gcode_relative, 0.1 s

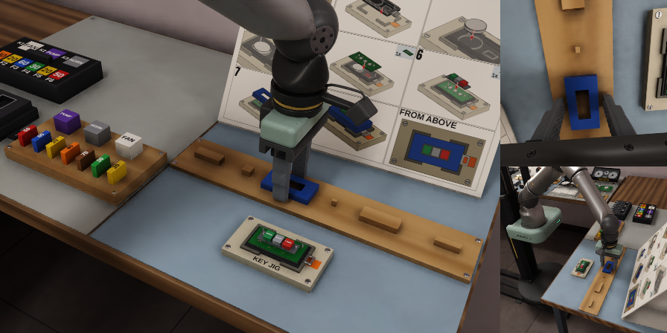R 597 -218 25, 0 0 -100, -100 1 0, 48. Camera 36 -449 510, 70 37 -61, 49 -87 3

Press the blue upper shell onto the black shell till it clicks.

G91 G1 X0.0 Y0.0 Z0.0 A0.0 B0.0 C0.0 S26.5
